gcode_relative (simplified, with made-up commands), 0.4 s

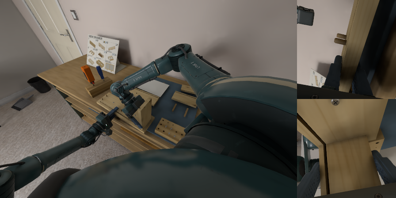R 323 -226 94, -68 -22 -70, 28 -96 2, 85. L 516 -149 45, 31 -95 2, 1 -2 -100, 18. Base. Head -40 46. Camera 87 -51 548, 54 -45 -72, -64 -77 0

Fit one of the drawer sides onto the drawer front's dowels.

T1 G91 G1 X-0.4 Y-0.2 Z12.2 A0.1 B0.8 C-0.4 S74.8
T2 G91 G1 X0.0 Y0.0 Z0.0 A0.0 B0.0 C0.0 S0.0
